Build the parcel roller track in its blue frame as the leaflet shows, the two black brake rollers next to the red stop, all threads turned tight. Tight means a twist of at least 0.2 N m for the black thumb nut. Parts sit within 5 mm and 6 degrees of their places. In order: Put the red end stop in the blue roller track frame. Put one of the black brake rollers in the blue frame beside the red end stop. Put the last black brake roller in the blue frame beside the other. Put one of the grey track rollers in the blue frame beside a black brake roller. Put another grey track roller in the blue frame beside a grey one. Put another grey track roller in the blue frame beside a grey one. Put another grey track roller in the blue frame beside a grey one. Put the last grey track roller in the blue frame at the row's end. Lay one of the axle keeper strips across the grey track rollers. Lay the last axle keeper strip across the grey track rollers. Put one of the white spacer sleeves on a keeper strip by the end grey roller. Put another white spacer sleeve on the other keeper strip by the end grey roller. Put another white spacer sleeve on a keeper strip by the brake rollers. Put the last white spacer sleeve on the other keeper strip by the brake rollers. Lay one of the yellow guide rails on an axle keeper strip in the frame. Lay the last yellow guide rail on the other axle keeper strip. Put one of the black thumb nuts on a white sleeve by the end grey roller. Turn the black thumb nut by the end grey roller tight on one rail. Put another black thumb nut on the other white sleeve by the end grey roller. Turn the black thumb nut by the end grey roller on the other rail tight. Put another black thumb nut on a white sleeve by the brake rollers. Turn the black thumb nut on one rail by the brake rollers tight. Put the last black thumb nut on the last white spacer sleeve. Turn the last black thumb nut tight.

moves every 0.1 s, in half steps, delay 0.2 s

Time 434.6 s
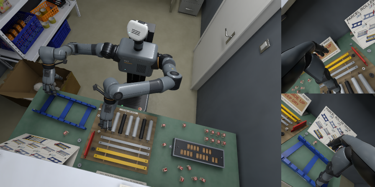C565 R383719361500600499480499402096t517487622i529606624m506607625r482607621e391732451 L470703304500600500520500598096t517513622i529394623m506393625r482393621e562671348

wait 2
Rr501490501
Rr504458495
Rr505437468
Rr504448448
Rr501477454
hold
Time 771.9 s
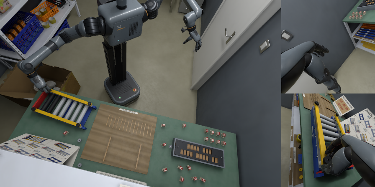C565 R340769380500600500560500420033t517522623i526571625m506571624r487541566e381711463 L626715458500600500417500555096t517513622i529394623m506393625r482393621e575647553

R502500500t500511500i499489500m500489500 L500500502
Rt500505499i500498499m500498499
Rt501518495i499492497m500492497r500500498
Rt503530488i499487495m500487494r500500497
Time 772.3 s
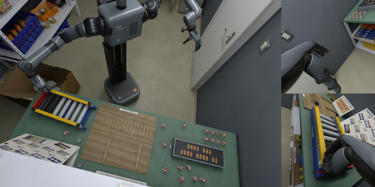C565 R340769380500600500560499420020t517528624i525564625m506565625r487541566e381711463 L626715458500600500417500555096t517513622i529394623m506393625r482393621e575647553

R500500498t505538482i498481494m500481492
R500498498500508500500i499483494r500500497
R501498496500524500500t505537482i499482493m500481491r500500497
R501498496500536500500
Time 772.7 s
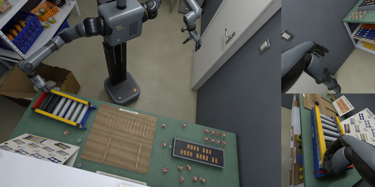C565 R340769380501600500559499419015t517531623i525562624m506565624r487541564e381711463 L625715458500600500417500555096t517513622i529394623m506393625r482393621e575647553

R499498496498540500500i499484493r500500497
R499500496498540500500i499484494e518504533
R499498496500540502500
R499498494500540502500i499485494r500501498
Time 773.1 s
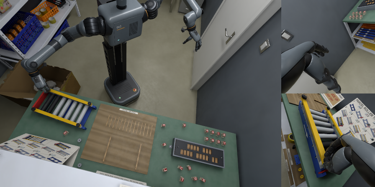C565 R341769380501600500537499407015t515531623i525560623m506565624r487541560e385713468 L626715458500600500417500555096t517513622i529394623m506393625r482393621e575647553

R499498496498542500500
R499498496498542500500
R497498495500540500500t510536483i499487495r500501499
R497498497500540500500 L500500498
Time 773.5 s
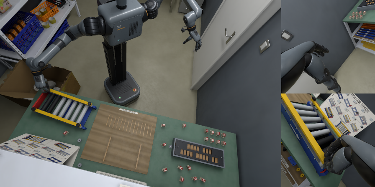C565 R341769380501600500509500400015t513531623i525560623m506565624r487542558e389714474 L626715458500600500417500555096t517513622i529394623m506393625r482393621e575647553

R497498497498542500500
R497498497498536500500t510535484m500481492r500501499
R498498499500524502500
R498498499500518502500t510535484i499488495
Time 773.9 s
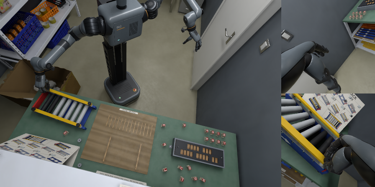C565 R341769380501600499480499402015t514531623i525560623m506565624r486542557e394718477 L626715458500600500417500555096t517513622i529394623m506393625r482393621e575647553

R498498499500516500500t511534484
R498498499500514500500m500481491
R496498499500514500500t511534485
R498498499500516500500
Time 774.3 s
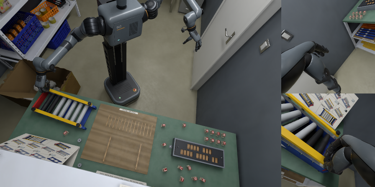C565 R341769380501600499468500405015t513531623i525560623m506566624r486543556e397720477 L626715458500600500417500555096t517513622i529394623m506393625r482393621e575647553

R498498499500516500500
R498498499500514500500
R496498499500514502500t512534485i499489496
R496498499500516502500
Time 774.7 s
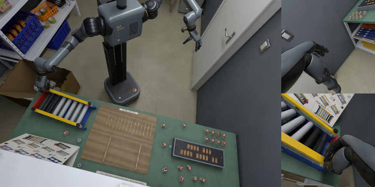C565 R341769379501600499459500409015t513531623i525560623m506566624r486543556e399722477 L626715458500600500417500555096t517513622i529394623m506393625r482393621e575647553

R498496499500516500500
R498498499500516500500
R496498501500516500500
R500500500500498500500
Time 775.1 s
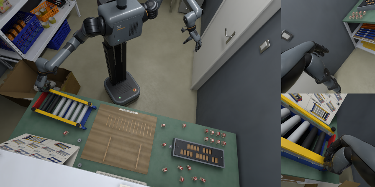C565 R341769379501600499451500413016t514530623i525559623m506566624r486543556e401724476 L626715458500600500417500555096t517513622i529394623m506393625r482393621e575647553

Rt512534484
hold
hold
hold
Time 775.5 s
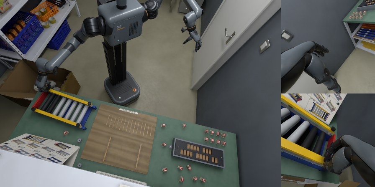C565 R341769379501600499451500413016t516531623i525560623m506566624r486543556e401724476 L626715458500600500417500555096t517513622i529394623m506393625r482393621e575647553

Rt509527489i499491496m500485493
Rt504511497i500497499m500494498
Rt500499500i500501500m500501500
Rt500499500i500501500
Rt501499500i500502500m500501500
Rt501499500i500502500m500502500
Rt501495500i501506501m500505500r500499501
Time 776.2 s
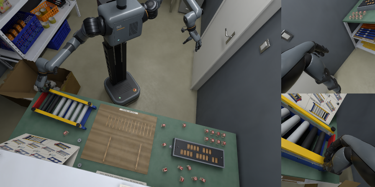C565 R341769379501600499451500413020t515528623i525561624m506568625r486543556e401725476 L626715458500600500417500555096t517513622i529394623m506393625r482393621e575647553

Rt501490500i501511501m500508500r500499505
Rt501492500m500506500r500497506
Rt501496500m500501500r500498507
R500498500r500499505
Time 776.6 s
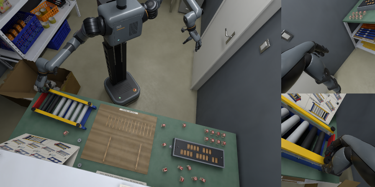C565 R341769379501600499450500413034t516521623i526570624m506574625r487542559e401725476 L626715458500600500417500555096t517513622i529394623m506393625r482393621e575647553

R500486500t500501500r500500504
R499468502
R498444507
R497422513500498500500
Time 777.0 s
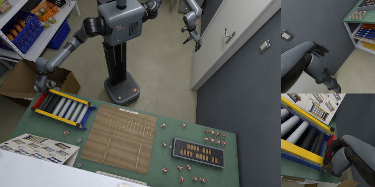C565 R341767379501600499450500413037t517519623i526573625m506574625r487540566e401724476 L626715458500600500417500555096t517513622i529394623m506393625r482393621e575647553

R493418532
R490424552
R486438569
R482448578e520482540
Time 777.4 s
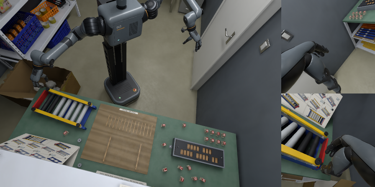C565 R340752384500600499451499413037t517520623i526573625m506573625r487540566e398719480 L626715458500600500417500555096t517513622i529394623m506393625r482393621e575647553

R480456581e531502527
R483460576e534516512
R486470561e525512508
R489480542e515510503
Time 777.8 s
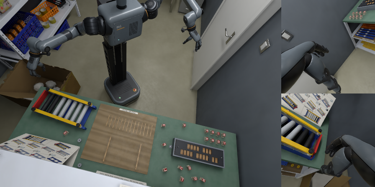C565 R336740401500600499451499413037t517520623i526573625m506573625r487540566e402716488 L626715458500600500417500555096t517513622i529394623m506393625r482393621e575647553

R495490522e508508498
hold
R498500500
hold
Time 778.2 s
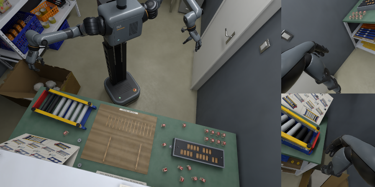C565 R335737409501600499451499413037t517520623i526573625m506573625r487540566e406718489 L626715458500600500417500555096t517513622i529394623m506393625r482393621e575647553

hold
hold
hold
hold
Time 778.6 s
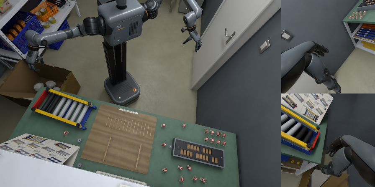C565 R335737409501600499451500413037t517520623i526573625m506573625r487540566e406718489 L626715458500600500417500555096t517513622i529394623m506393625r482393621e575647553

hold
hold
hold
hold
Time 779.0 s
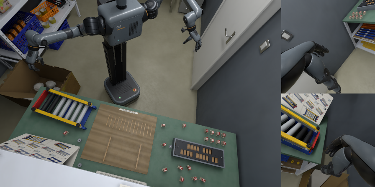C565 R335737409501600499451500413037t517520623i526573625m506573625r487540566e406718489 L626715458500600500417500555096t517513622i529394623m506393625r482393621e575647553

done
